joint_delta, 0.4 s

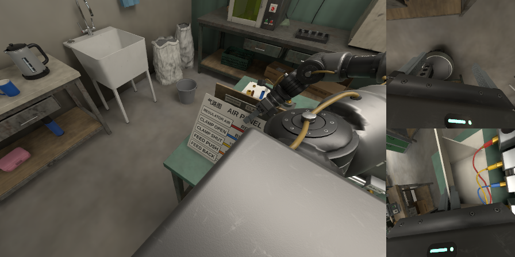R joints 71 117 -98 113 -40 29 94, 248 -557 240, 39 48 -79, 6 -86 -50, 3. L joints 50 102 -82 144 -66 -23 27, 182 500 186, 1 7 -100, 98 -19 0, 110. Torso joints 873. Base. Head -48 50. Camera 102 -57 745, 43 -48 -77, -74 -67 0

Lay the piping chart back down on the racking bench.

R495490507480496509493497 L500499500500500500501500 B500500500 E501500
